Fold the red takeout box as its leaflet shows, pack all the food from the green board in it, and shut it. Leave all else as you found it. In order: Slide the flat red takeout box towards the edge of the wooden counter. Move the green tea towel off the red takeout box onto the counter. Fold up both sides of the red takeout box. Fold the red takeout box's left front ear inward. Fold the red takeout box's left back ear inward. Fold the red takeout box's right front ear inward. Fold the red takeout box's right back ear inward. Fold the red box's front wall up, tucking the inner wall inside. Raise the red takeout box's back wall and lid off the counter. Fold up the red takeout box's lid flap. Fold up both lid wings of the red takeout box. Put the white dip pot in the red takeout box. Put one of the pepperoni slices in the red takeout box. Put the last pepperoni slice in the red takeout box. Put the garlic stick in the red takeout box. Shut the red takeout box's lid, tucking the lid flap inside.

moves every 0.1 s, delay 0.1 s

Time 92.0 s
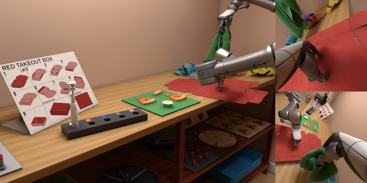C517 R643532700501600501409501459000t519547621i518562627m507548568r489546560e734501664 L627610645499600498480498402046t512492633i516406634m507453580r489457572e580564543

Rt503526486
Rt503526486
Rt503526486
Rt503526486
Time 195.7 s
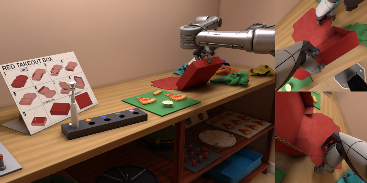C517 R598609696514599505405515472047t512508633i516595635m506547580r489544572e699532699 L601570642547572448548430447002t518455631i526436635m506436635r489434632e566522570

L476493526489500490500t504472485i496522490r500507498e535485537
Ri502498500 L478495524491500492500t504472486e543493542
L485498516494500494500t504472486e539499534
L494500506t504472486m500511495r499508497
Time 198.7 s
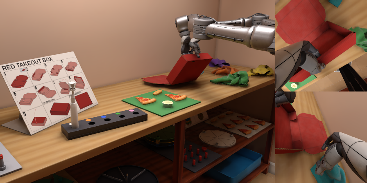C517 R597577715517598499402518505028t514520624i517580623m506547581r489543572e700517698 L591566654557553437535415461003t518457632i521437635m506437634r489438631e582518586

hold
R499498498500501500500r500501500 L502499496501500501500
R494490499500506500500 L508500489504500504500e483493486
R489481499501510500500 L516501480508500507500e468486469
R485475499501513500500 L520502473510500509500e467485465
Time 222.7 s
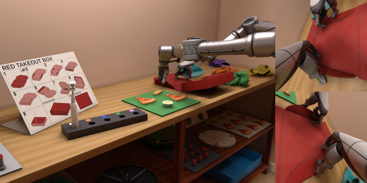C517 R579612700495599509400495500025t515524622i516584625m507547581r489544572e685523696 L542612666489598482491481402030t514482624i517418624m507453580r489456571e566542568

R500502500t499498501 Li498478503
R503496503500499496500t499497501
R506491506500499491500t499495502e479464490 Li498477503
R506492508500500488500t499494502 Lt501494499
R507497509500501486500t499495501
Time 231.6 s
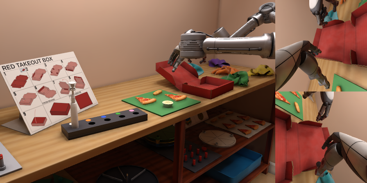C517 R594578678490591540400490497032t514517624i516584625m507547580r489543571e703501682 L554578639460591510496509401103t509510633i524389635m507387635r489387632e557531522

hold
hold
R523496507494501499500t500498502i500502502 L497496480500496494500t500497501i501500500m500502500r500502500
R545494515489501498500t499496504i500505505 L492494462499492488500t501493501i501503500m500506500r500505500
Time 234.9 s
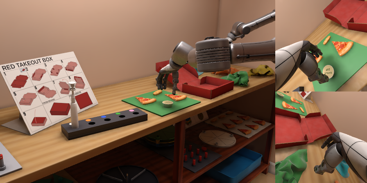C517 R639577696500600500400500504046t512508633i516594635m507547580r489543571e744494676 L539597568499600501550501414076t511495634i525402635m506403635r489402632e560535458

L498530496
L500515498
L501504499
hold
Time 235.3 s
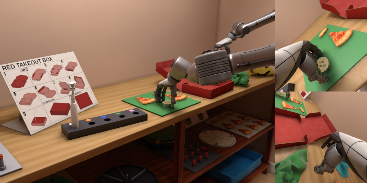C517 R639577696500600500400500504046t512508633i516594635m507547580r489543571e744494676 L538608567500600501550501414076t511495634i525402635m506403635r489402632e561540457

Lt500499500i500502500m500502500r500501500
Lt501496500i500505500m500505500r500505500
Lt501492500i500509500m500509500r500508500
Lt502490500i500510500m500510500r500510500
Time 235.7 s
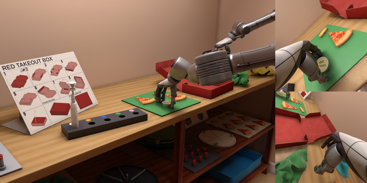C517 R639577696500600500400500504046t512508633i516594635m507547580r489543571e744494676 L538608567499600501550501414070t511493634i525406635m506406635r489405632e561540458

Lt502490500i500511500m500511500r500510500
Lt502490500i500510500m500510500r500510500
L501500499t502490500i500505500m500505500
Lt500501500i500501500m500505500r500505500
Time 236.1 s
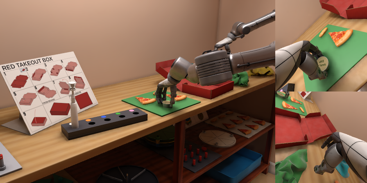C517 R639577696500600500400500504046t512508633i516594635m507547580r489543571e744494676 L538608567499600501550501414046t513481634i525419635m506419635r489418632e561540457

Lt500500499i500502500m500501500r500506500
Lt500495499i500505499
Lt500493499
Lt500492499i500504499m500502499r500502500
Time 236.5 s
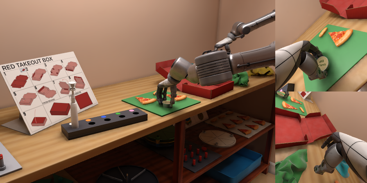C517 R639577696500600500400500504046t512508633i516594635m507547580r489543571e744494676 L538608567499600501550501414045t513481634i525420635m506420635r489424632e561540457

Lt500493500
Lt500493500i499505500
L500500499t500494500m500502500
hold
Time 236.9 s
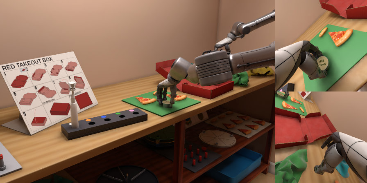C517 R639577696500600500400500504046t512508633i516594635m507547580r489543571e744494676 L538608567499600501550501414043t514480634i525420635m506420635r489426632e561540458

hold
hold
L501501499t500494499
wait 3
L500478499
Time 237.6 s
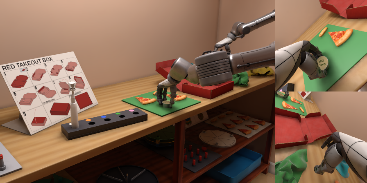C517 R639577696500600500400500504046t512508633i516594635m507547580r489543571e744494676 L538609567499600501550501414043t514480634i525421636m506421635r489426632e561541458

L501457500e498472499
L506453507e496471505
L512462515
L521476527t500494499
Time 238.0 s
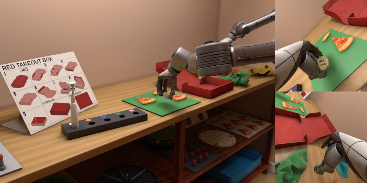C517 R639577695500600500400500504046t512508633i516594635m507547580r489543571e744494675 L539593569499600501550501414043t514480634i525421636m506421635r489426632e559530459

L527486537t500494499
L530493542t500494499
L530493542t500494499
L531493541t500494499
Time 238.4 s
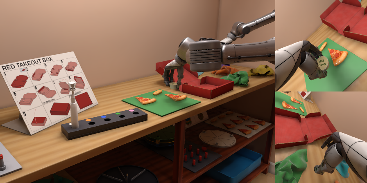C517 R639577696500600500400500504046t512508633i516594635m507547580r489543571e744494675 L550588586499600501550501414043t514480634i525421636m506421635r489426632e555534476

L531494541t500494499e495507550
L531497541501500500500t500494499e498506551
L531499541t500494499e500506549
L530503540t500494500
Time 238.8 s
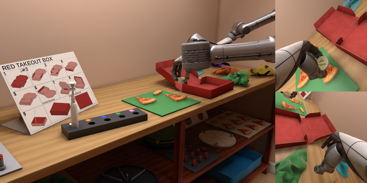C517 R639577696500600500400500504046t512508633i516594635m507547580r489543571e744493676 L564586604499600501551501414043t514480634i525421636m506421635r489426632e553536497

L530505540t499494500
L530506540t499494499
L530508540t500494499
L530509540t499494499e515509548
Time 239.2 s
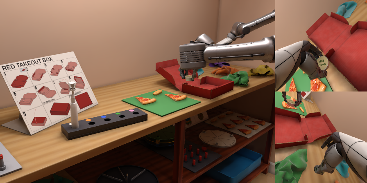C517 R639577696500600500400500504046t512508633i516594635m507547580r489543571e744494675 L577589623500600501550501414043t514480634i525421636m506421635r489426632e557542519

L530509540t499494499e518507548
L530509540t499494499e521508547
L528509536t499494499e522508543
L517505522t499494499
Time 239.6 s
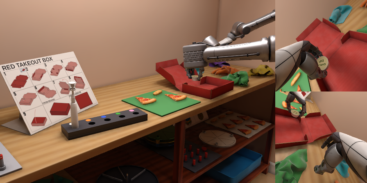C517 R639577696500600500400500504046t512508633i516594635m507547580r489543571e744493676 L590594641500600500551501414043t514480634i525421636m506421635r489426632e565544539

L505500506t499494499
Lt499494499
Lt499494499
Lt499494499
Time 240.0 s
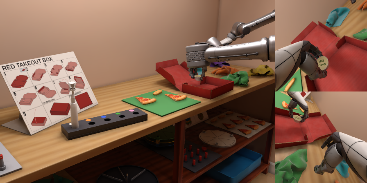C517 R639577696500600500400500504046t512508633i516594635m507547580r489543571e744493676 L592594645499600501550501414043t514480634i525421636m506421635r489426632e566545540

Lt499494499
L500510498t499494499
L498529496t499494499
L498537495t499494500
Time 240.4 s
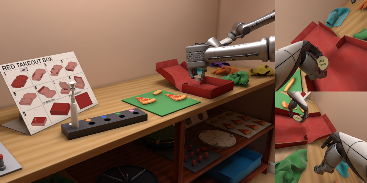C517 R639577696500600500400500504046t512508633i516594635m507547580r489543571e744493676 L592598645499600501550501414043t514480634i525421636m506421635r489426632e567549540

L499531496t499494500
L500518498t500497500i500502500m500501500
Lt500500499i500499500m500499500
Lr500499500
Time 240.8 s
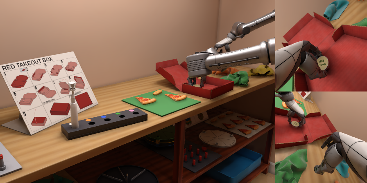C517 R639577696500600500400500504046t512508633i516594635m507547580r489543571e744493676 L591610644499600501550501414044t513481634i525420636m506421635r489426632e568555539

Lt500501500i500499500m500499500
L500499499t500501500m500499500r500498500
Lt500501500i500499500m500498500r500498500
Lt499504500i500495500m500495500r500495500
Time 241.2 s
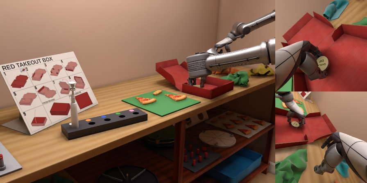C517 R639577696500600500400500504046t512508633i516594635m507547580r489543571e744493676 L592610644499600501550501414047t513482634i525419636m506419635r489424632e568555539

Lt499507500i500491500m500491500r500489500
Lt499509500i500490500m500490500r500486500
Lt499505500r500488500
L500499498
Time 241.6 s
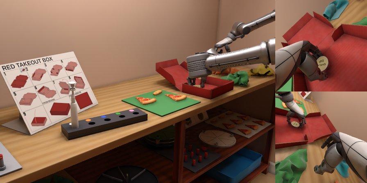C517 R639577696500600500400500504046t512508633i516594635m507547580r489543571e744493676 L592610644499600501550502414065t512490634i525409636m506409635r489411632e568555539

hold
hold
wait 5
L500477498e496482503
L500456498500501500500t500501500i500498499m500498500r500498500
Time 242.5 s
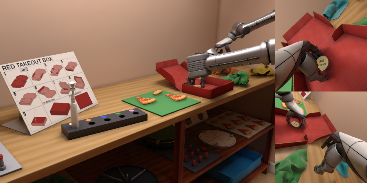C517 R639577696500600500400500504046t512508633i516594635m507547580r489543571e744493676 L592609644500600501550501414067t512491634i525408636m506407635r489407632e567552539

L497452495500503500500t499505500i500495500m500495500r500495500
L491460491500505500500t499508500i500492500m500492500r500492500
L479474483500510500500t498510500i500490500m500490500r500490500
L469487476500515500500
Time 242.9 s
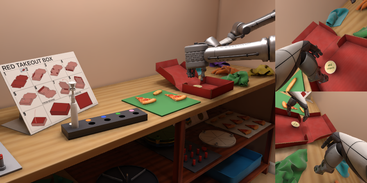C517 R639577696500600500400500504046t512508633i516594635m507547580r489543571e744493676 L589590641499600502545502411080t511497634i525400636m506401635r489400632e562541533

L465494472500517500500
L464495472500517500500e485484460
L465494472500517499500e488483464
L466494472499517499500
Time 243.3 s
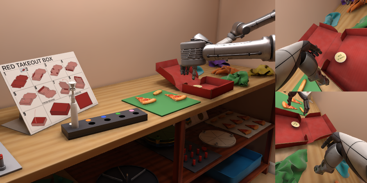C517 R639577696500600500400500504046t512508633i516594635m507547580r489543571e744494675 L573588630499600502521502402091t510503634i525395635m506395635r489395632e555535515

L465495472499517500500
L465495473500517500500
L465496473500517500500
L465498472500518500500
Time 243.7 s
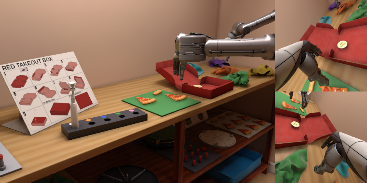C517 R639577696500600500400500504046t512508633i516594635m507547580r489543571e744494675 L558586618500600501495501400091t510503634i525395635m506395635r489395632e553530503

L465500472500518500500
L465502472500517500500
L466503473500517500500
L466505473499518500500
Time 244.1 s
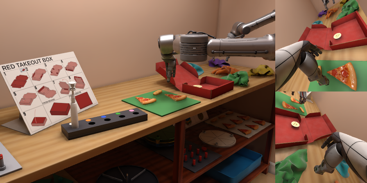C517 R639577696500600500400500504046t512508633i516594635m507547580r489543571e744494676 L543586607501600502469502405091t510503634i525395635m506395635r489395632e553531497

L466506473499518500500
L466506472500518500500
L466506472499518501500e502505516
L465506473499517501500e502501525
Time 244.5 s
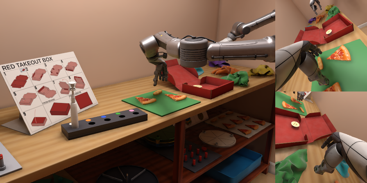C517 R639577696500600500400500504046t512508633i516594635m507547580r489543571e744494675 L527589595502600502445503417091t510503634i525395635m506395635r489395632e553535500

L465505473499517501500
L469505475499516501500
L482503484499511500500
L495501494
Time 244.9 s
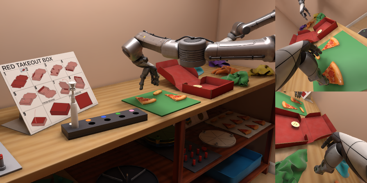C517 R639577696500600500400500504046t512508633i516594635m507547580r489543571e744494675 L513592585502600502427503432091t510503634i525395635m506395635r489395632e554535511

hold
hold
L501499498
hold
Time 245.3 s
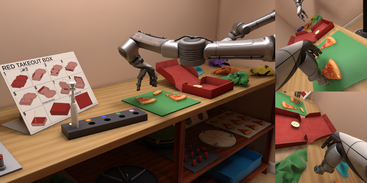C517 R639577696500600500400500504046t512508633i516594635m507547580r489543571e744494675 L513592584502600501425502433091t510503634i525395635m506395635r489395632e555535512

L500512498500501501500
L500533497500503501500
L500542497500503500500
L501536498
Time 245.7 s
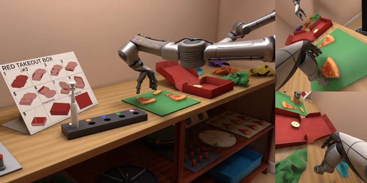C517 R639577696500600500400500504046t512508633i516594635m507547580r489543571e744494675 L512601584501600501424502435091t510503634i525395635m506395635r489395632e556541516

L502521498
L502508497
hold
hold
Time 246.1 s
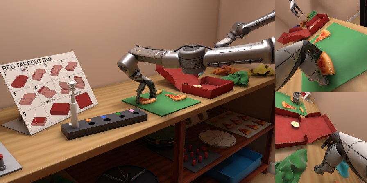C517 R639577696500600500400500504046t512508633i516594635m507547580r489543571e744494675 L512609584501600501423502436091t510503634i525395635m506395635r489395632e557544518

Lt501497500i500503500m500503500r500502500
L501499499t501493500i500507500m500507500r500506500
Lt501491500i500509500m500510500r500509500
Lt502490500i500510500m500510500r500510500
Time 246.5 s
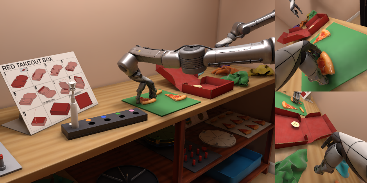C517 R639577696500600500400500504046t512508633i516594635m507547580r489543571e744494675 L512609584501600501423502436081t511498634i525400635m506400635r489399632e557544518

L502499498500501500500t502489500i500511500m500510500r500510500
Lt500501500i500499500m500510500r500510500
L502499498500500500500m500511500r500510500
Lt500497500i499502500m500499500r500503500
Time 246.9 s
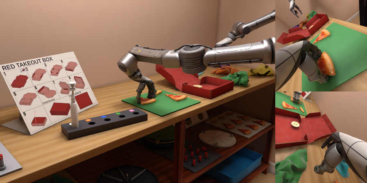C517 R639577696500600500400500504046t512508633i516594635m507547580r489543571e744494675 L512609584501600501423501437069t511495634i525405635m506413636r489412632e557544519

Lt501490500i499505500m500498499
Lt501485500i500507500m500498499
Lt501487500i500507500m500503499
L502500499t501487500i500508500m500505500
